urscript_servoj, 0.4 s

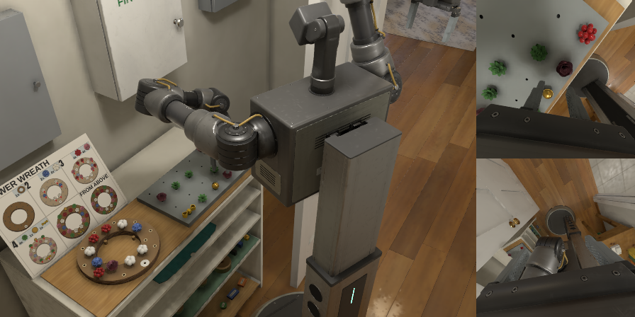R joints 158 -14 34 119 77 93 -160, 29 -373 1486, 2 11 -99, -100 -7 -3, 110. L joints 90 14 -113 111 -68 -8 135, 430 106 937, 0 0 -100, -77 -64 0, 43. Torso joints 840. Base. Camera -736 764 2031, 67 -42 -62, -55 -83 -3
servoj([2.7649, -0.2464, 0.5914, 2.0820, 1.3455, 1.6303, -2.8005]) # right
rq_move(0) # right
servoj([1.5666, 0.2372, -1.9750, 1.9319, -1.1933, -0.1386, 2.3615]) # left
rq_move(156) # left
set_torso([0.840])
set_base([0.000, 0.000, 0.0000])

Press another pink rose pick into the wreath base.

servoj([2.7575, -0.2408, 0.5782, 2.0850, 1.3452, 1.6284, -2.8146]) # right
servoj([1.5245, 0.1507, -1.9750, 1.8112, -1.1790, -0.1391, 2.3342]) # left
set_base([0.000, 0.000, 0.0002])
